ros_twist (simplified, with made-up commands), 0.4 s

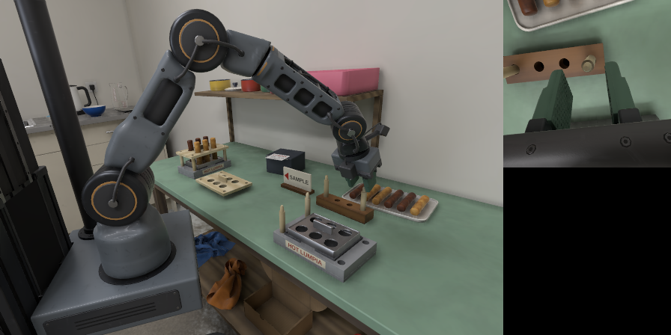R 614 4 865, 41 20 -89, 42 -91 -1, 36. Base. Camera 190 -555 1155, 23 91 -34, 96 -26 -7

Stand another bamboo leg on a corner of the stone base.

twist: {linear: {x: -0.001, y: 0.000, z: -0.040}, angular: {x: 0.00, y: 0.00, z: 0.00}}
gripper: {position: 0.026}
cmd_vel: {linear: {x: 0.000, y: 0.000}, angular: {z: 0.000}}
